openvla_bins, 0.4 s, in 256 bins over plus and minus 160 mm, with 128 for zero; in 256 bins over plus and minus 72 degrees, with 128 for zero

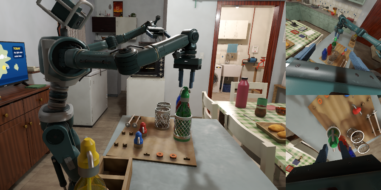R 192 -45 870, -3 97 23, -84 -15 53, 37. L 110 -373 1229, 29 57 -77, -95 5 -32, 110. Base. Camera 421, 2 -97 -23

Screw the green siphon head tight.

128 125 128 130 48 109 85 128 128 128 128 128 128 255 128 128 128
